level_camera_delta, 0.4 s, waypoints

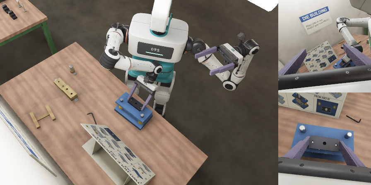R 65 1165 664, -39 79 -47, -77 0 63, 100. L 378 793 687, -93 15 -35, -31 22 92, 128. Base. Camera 1283, 6 84 54, 100 -7 0

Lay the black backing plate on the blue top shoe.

R500500500500500499515 L500500498500500500500 B500500500
